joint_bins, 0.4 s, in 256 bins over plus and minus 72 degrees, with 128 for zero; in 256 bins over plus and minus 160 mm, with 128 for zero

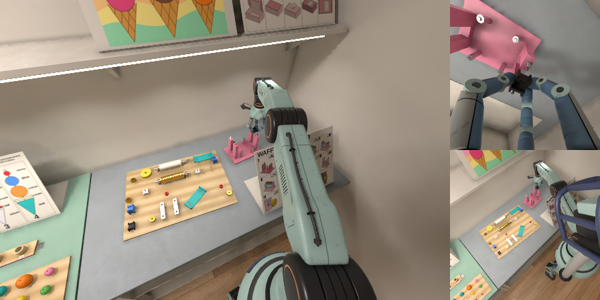R joints 23 66 34 0 75 62, 650 -283 147, 1 -3 -100, 9 -100 3, 17, tips 0 -25 147, 9 8 147, -8 9 147. Torso joints 322. Base. Camera 41 177 754, 63 -28 -72, -40 -91 0

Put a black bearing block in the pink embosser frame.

128 128 130 128 126 128 2 128 128 128 128 128 128 128 128 128 128 128 128 128
